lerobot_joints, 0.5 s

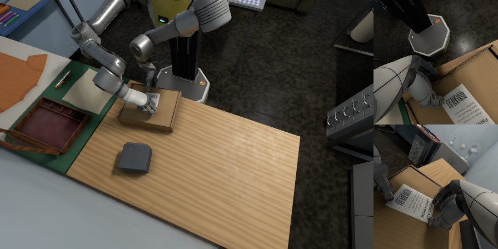R joints 75 29 -56 84 98 -67 -32, 657 76 83, 0 7 -100, -11 99 7, 36, tips 14 24 134, 25 77 135, 6 77 135, -11 77 131. L joints 113 38 -108 126 96 -54 -68, 520 31 58, 63 9 -77, 77 12 63, 55, tips 13 -15 134, 25 -86 136, 6 -87 135, -12 -87 131. Torso joints 581. Base. Camera 996 400 812, -40 -13 -90, -34 94 1
{"right_j1.pos": 74.6, "right_j2.pos": 28.5, "right_j3.pos": -55.7, "right_j4.pos": 84.3, "right_j5.pos": 98.0, "right_j6.pos": -67.1, "right_j7.pos": -32.2, "right_grip.pos": 35, "right_thumb_x.pos": 14.3, "right_thumb_y.pos": 24.3, "right_thumb_z.pos": 134.0, "right_index_x.pos": 24.8, "right_index_y.pos": 76.6, "right_index_z.pos": 135.3, "right_middle_x.pos": 6.4, "right_middle_y.pos": 76.8, "right_middle_z.pos": 135.1, "right_ring_x.pos": -11.4, "right_ring_y.pos": 77.0, "right_ring_z.pos": 131.0, "left_j1.pos": 113.3, "left_j2.pos": 37.6, "left_j3.pos": -108.3, "left_j4.pos": 126.2, "left_j5.pos": 96.1, "left_j6.pos": -53.6, "left_j7.pos": -67.8, "left_grip.pos": 53, "left_thumb_x.pos": 12.8, "left_thumb_y.pos": -15.4, "left_thumb_z.pos": 134.1, "left_index_x.pos": 24.9, "left_index_y.pos": -86.4, "left_index_z.pos": 135.6, "left_middle_x.pos": 6.5, "left_middle_y.pos": -86.7, "left_middle_z.pos": 135.2, "left_ring_x.pos": -11.6, "left_ring_y.pos": -87.1, "left_ring_z.pos": 131.5, "t1.pos": 580.6, "forward.pos": 0.0, "left.pos": 0.0, "turn_left.pos": 0.0}

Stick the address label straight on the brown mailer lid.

{"right_j1.pos": 74.5, "right_j2.pos": 28.5, "right_j3.pos": -55.7, "right_j4.pos": 84.3, "right_j5.pos": 98.0, "right_j6.pos": -67.0, "right_j7.pos": -32.4, "right_grip.pos": 37, "right_thumb_x.pos": 14.3, "right_thumb_y.pos": 21.8, "right_thumb_z.pos": 134.5, "right_index_x.pos": 24.8, "right_index_y.pos": 76.7, "right_index_z.pos": 135.8, "right_middle_x.pos": 6.3, "right_middle_y.pos": 77.0, "right_middle_z.pos": 135.0, "right_ring_x.pos": -11.4, "right_ring_y.pos": 77.3, "right_ring_z.pos": 131.1, "left_j1.pos": 112.0, "left_j2.pos": 38.1, "left_j3.pos": -107.1, "left_j4.pos": 123.4, "left_j5.pos": 101.0, "left_j6.pos": -54.7, "left_j7.pos": -73.3, "left_grip.pos": 61, "left_thumb_x.pos": 11.7, "left_thumb_y.pos": -10.7, "left_thumb_z.pos": 134.1, "left_index_x.pos": 24.9, "left_index_y.pos": -90.2, "left_index_z.pos": 135.6, "left_middle_x.pos": 6.5, "left_middle_y.pos": -90.4, "left_middle_z.pos": 135.2, "left_ring_x.pos": -11.6, "left_ring_y.pos": -90.8, "left_ring_z.pos": 131.5, "t1.pos": 580.6, "forward.pos": 0.1, "left.pos": 0.2, "turn_left.pos": 0.0}
